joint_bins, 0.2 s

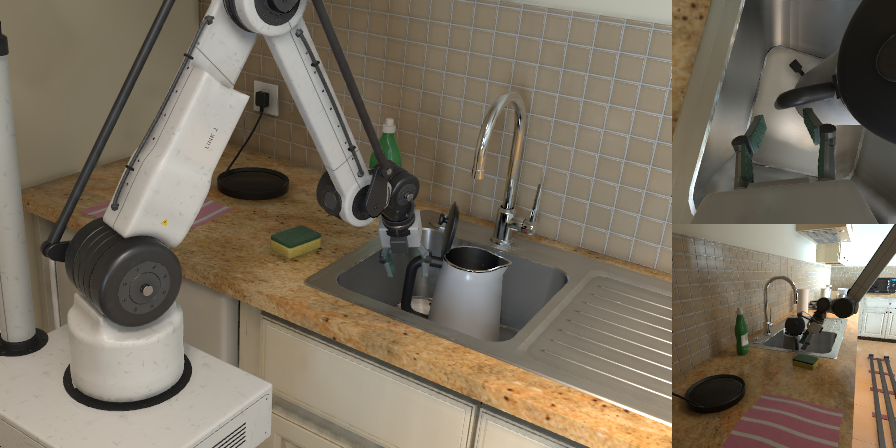R joints 16 31 150 10 65 -44, 657 -141 911, 45 3 -89, 39 -91 16, 57. Torso joints 330. Base. Camera -677 -819 1652, 77 50 -40, 56 -82 6

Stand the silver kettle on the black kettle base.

125 141 137 127 127 131 115 128 128 128 128
